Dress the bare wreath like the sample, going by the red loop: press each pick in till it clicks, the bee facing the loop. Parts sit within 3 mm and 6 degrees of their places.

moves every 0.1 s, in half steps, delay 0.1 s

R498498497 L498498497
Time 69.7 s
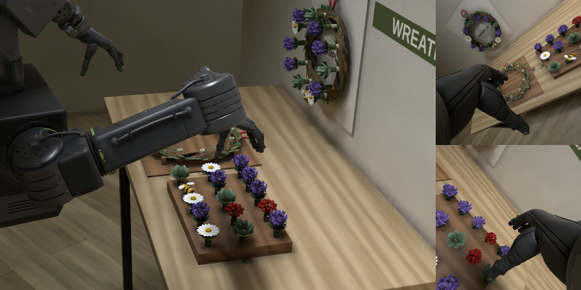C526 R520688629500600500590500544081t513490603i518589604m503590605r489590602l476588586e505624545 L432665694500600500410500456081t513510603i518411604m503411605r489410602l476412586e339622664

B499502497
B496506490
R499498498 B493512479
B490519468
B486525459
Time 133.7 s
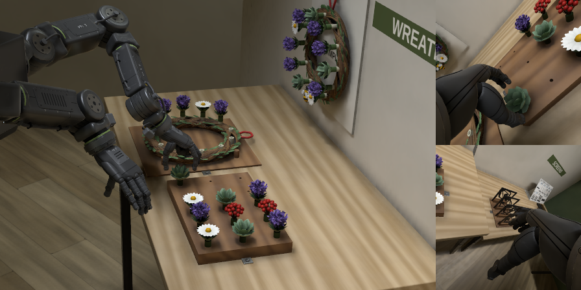C526 R463687568499600500587500450081t513490603i518589604m503590605r489590602l476588586e397616525 L485726678499600500401499484062t513498604i520424605m505424605r492466555l483467550e431649736

hold
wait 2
L497502500t500495500i500504500m500504500
L497504500t500493500i500505500m500505500
Li500505500m500505500
Lt500494500i500505500m500505500
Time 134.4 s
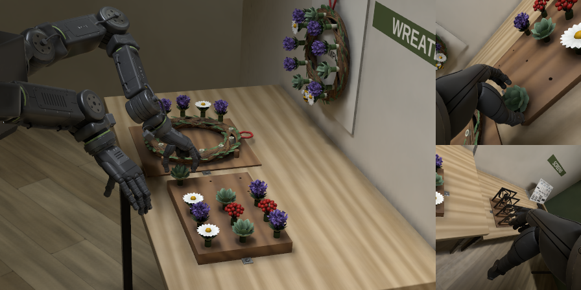C526 R463687568499600500587501450081t513490603i518589604m503590605r489590602l476588586e397616525 L484727678499600500401499484055t513494604i520427605m505427605r492466555l483467550e431650736

Lt500495500i500505500m500505500
Lt500495500i500505500m500505500
Lt500501500i500500499m500505500
L498496497t500491500i500504500m500503500
L498480497t502472494i499513498m500511497r500500498l500500498
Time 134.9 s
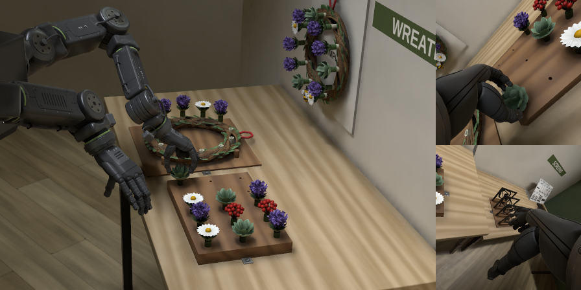C526 R463687568499600500587501450081t513490603i518589604m503590605r489590602l476588586e397616525 L484728678499600500401499484046t513490604i520432605m505433605r492466555l483467550e431650736

L497462500t504456484i498522496m500519494
L496440505t505454480i498524494m500522492r500500497
L494426512t505454479i497527493m499524491l501500498
L486422541m499525491r500500498
L475428574t506455479r500500498l501500498
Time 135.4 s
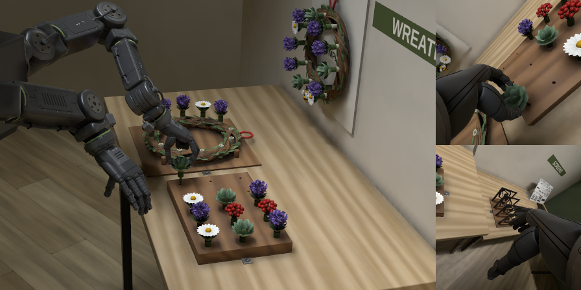C526 R463688568499600500587501450081t513490603i518589604m503590605r489590602l476588586e397616525 L484720679499600500401499484041t512486604i521432605m505433605r492467553l483467548e429646737

L467438602r500500498l500500498
L461450622
L457458632r500500498l500500498e386392505
L456464638
L457470640
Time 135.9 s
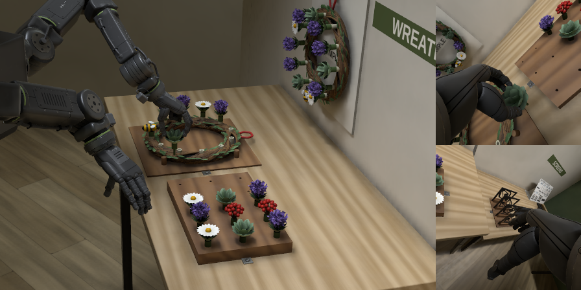C526 R463687569499600500587501450081t513490603i518589604m503590605r489590602l476588586e397616525 L479709696500600500401500484041t513486605i520432605m504434605r492467550l483467545e410624741

L456474641m500524491r499499499l500499499
L456476641
L456476641
L456482641
L456488641r500499499l500499499
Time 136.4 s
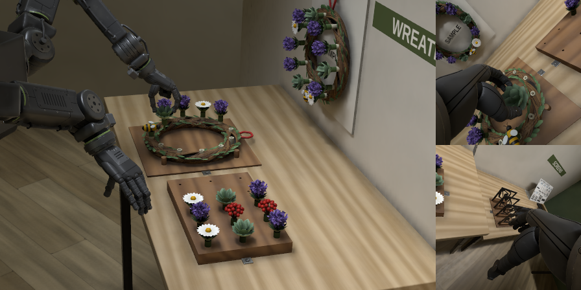C526 R463687568499600500587501450081t513490603i518589604m503590605r489590602l476588586e397616525 L470703727499600499401499484041t513486605i520432605m505434605r491466548l482466543e394608737

L457504640
L458522634
L464546609
L471564582
L482566546
